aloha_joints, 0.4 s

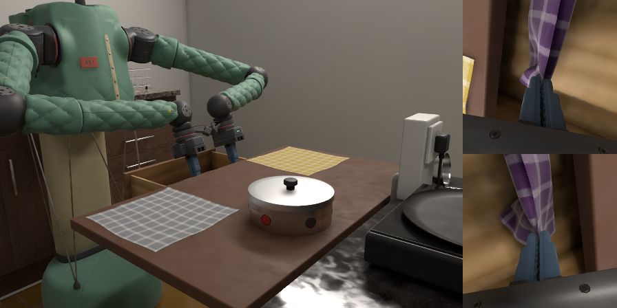R joints 72 31 -96 117 49 -84 0, 665 3 753, 35 0 -94, 94 0 35, 2. L joints 63 52 -85 123 48 -79 -16, 666 190 754, 34 -1 -94, -94 0 -34, 2. Torso joints 621. Base. Camera 1535 -809 1146, -64 72 -26, 75 66 -2
[1.102, 0.913, -1.484, 2.149, 0.833, -1.374, -0.286, 0.02, 1.259, 0.544, -1.668, 2.039, 0.848, -1.459, 0.002, 0.02, 0.621, 0.000, 0.000, 0.000]

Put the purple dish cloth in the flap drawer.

[1.076, 0.923, -1.497, 2.182, 0.795, -1.382, -0.259, 0.03, 1.236, 0.547, -1.681, 2.070, 0.817, -1.470, 0.033, 0.03, 0.621, 0.000, 0.000, 0.000]
